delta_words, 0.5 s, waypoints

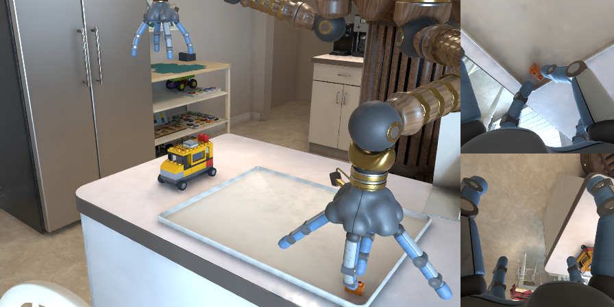R -255 206 1681, 0 100 0, 37 0 -93, 195, tips 0 -110 179, 109 0 179, 0 109 179, -109 0 179. L 236 479 668, 1 100 0, 52 -1 86, 26, tips 0 23 179, 146 0 158, 0 -23 179, -146 0 158. Base. Camera 1439, 0 35 94, 100 -1 0

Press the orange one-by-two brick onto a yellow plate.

R right 0 tipaway 0r500500500 L right 1 down 18 away 1 tipaway 0 close 1t500499500i499500500m500501500r501500501 B500500500
